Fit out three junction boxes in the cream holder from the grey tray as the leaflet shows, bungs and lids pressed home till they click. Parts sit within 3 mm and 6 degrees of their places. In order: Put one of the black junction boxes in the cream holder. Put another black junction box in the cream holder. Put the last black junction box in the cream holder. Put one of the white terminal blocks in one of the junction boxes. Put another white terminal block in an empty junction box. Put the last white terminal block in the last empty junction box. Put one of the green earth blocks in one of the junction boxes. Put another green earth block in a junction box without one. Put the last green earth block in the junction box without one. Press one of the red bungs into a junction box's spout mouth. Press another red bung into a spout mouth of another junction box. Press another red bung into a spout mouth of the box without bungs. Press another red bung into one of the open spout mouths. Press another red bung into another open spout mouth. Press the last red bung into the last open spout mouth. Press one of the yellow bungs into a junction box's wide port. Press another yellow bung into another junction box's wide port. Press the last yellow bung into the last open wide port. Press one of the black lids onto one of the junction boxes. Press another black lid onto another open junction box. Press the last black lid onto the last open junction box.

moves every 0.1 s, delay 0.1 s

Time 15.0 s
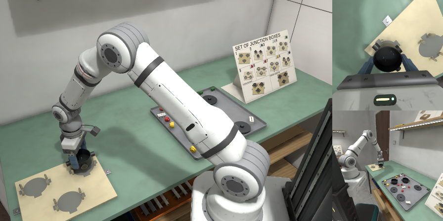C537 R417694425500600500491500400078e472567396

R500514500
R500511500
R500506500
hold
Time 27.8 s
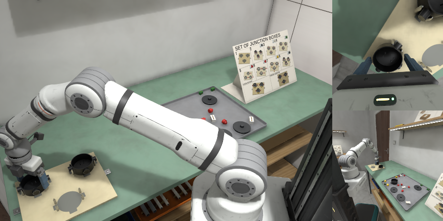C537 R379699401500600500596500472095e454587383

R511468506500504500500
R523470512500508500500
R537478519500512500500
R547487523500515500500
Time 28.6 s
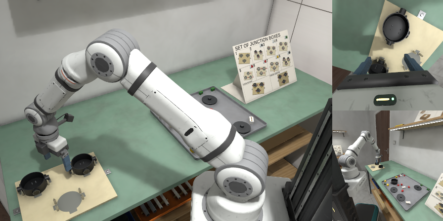C537 R407685415499600500583501445095e472563390

R554500526500516499500
R554500526500516500500
R554500526500515500500
R553500527500515499500
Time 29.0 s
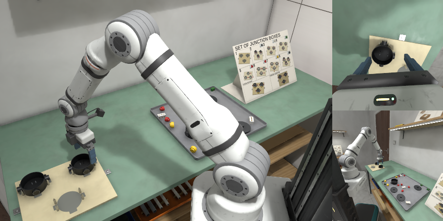C537 R428685426499600500568501427095e483556396

R553500527500516499500
R554500527500516499500
R554499526500516500500
R554499526500516500500
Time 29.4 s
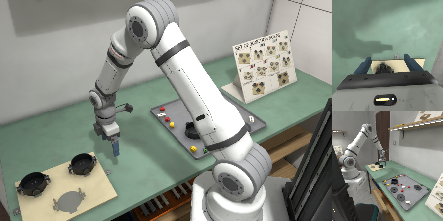C537 R450685437500600500551500414095e494551403

R554500526500516499500
R554500527500515499500
R553500527501515499500
R554500526501516499500
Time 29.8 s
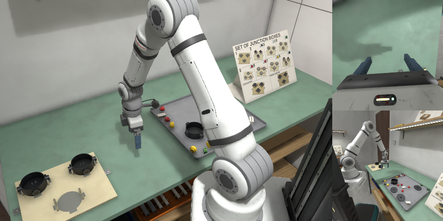C537 R472685448499600499531500405095e506549409

R554500526500516499500
R554500526500516500500
R554500527500516500500
R554500526500516499500
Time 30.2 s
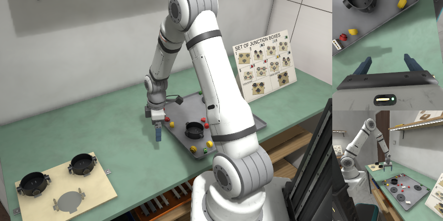C537 R493685459499600500508500400095e518548415

R554500527500516499500
R553501527501515499500
R552504526501515499500
R548509523500514499500
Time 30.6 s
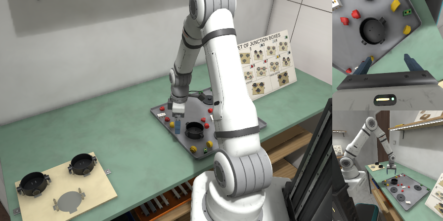C537 R515686469500600500486500401095e529550421

R536517518500513500500
R523523511500510500500
R510517506501506499500
hold
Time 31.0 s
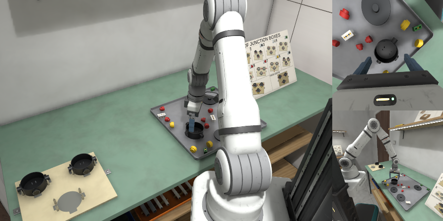C537 R528693476499600500470499405095e535555428

R500500500
R500499499500500500500
hold
R500500500
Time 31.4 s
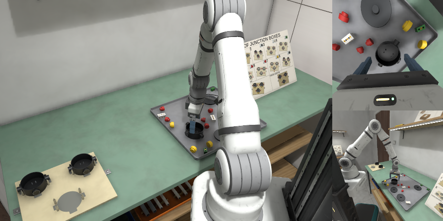C537 R528693476500600500469500405095e535555428

hold
hold
R500508500
R500516499
R500519499
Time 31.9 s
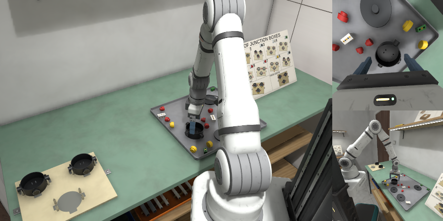C537 R528696476500600500469500405095e534557430

R500515500
R500508500
hold
hold
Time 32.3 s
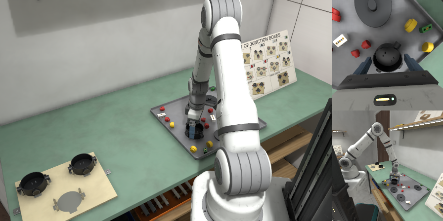C537 R528700476500600500469500405095e534560433

R500500500500501500480
hold
hold
hold
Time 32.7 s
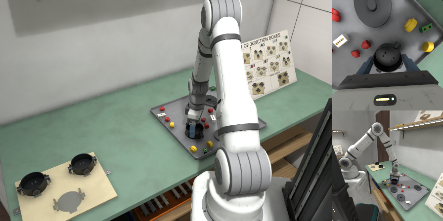C537 R528701476500600500468500405080e534560433

hold
hold
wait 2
R500488500
R498476499500499500500
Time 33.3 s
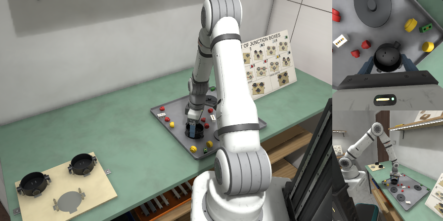C537 R528699476500600500468500405078e534559432

R491466493500495500500
R482466485500490500500
R469474476500486500500
R459485469499484500500
